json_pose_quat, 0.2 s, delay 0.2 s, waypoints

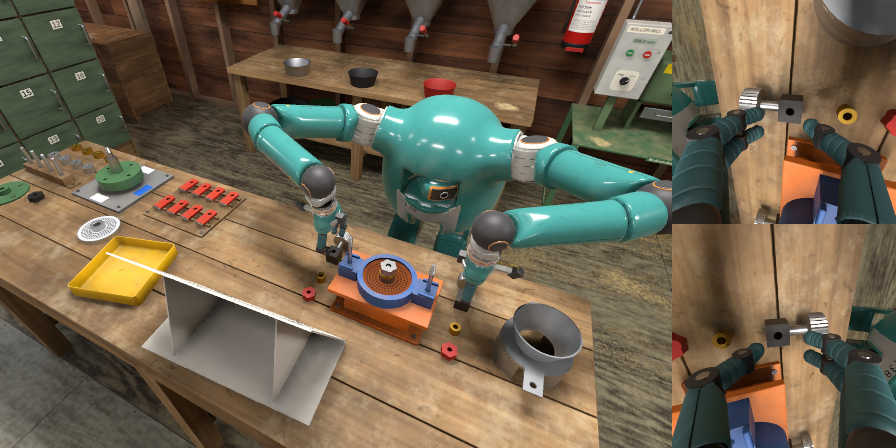R 425 -177 83, -28 -1 -96, -96 0 28, 43, tips 0 -31 145, 12 30 147, -12 30 146. L 423 174 81, -27 0 -96, 96 0 -27, 43, tips 0 30 146, 12 -30 146, -12 -30 147. Base. Camera 1025 134 726, -68 -34 -66, -44 90 -1
{"right": {"position": [0.425, -0.177, 0.083], "rotation": [0.101, 0.702, -0.699, -0.096], "gripper": 0.043, "thumb": [0.000, -0.031, 0.145], "index": [0.012, 0.030, 0.147], "middle": [-0.012, 0.030, 0.146]}, "left": {"position": [0.423, 0.174, 0.081], "rotation": [0.095, -0.700, -0.701, 0.098], "gripper": 0.043, "thumb": [0.000, 0.030, 0.146], "index": [0.012, -0.030, 0.146], "middle": [-0.012, -0.030, 0.147]}, "base": [0.000, 0.000, 0.000]}

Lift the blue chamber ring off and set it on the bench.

{"right": {"position": [0.478, -0.160, 0.138], "rotation": [0.019, 0.708, -0.705, -0.014], "thumb": [0.000, -0.032, 0.145], "index": [0.012, 0.030, 0.146]}, "left": {"position": [0.477, 0.157, 0.137], "rotation": [0.014, -0.707, -0.707, 0.013], "gripper": 0.044}}
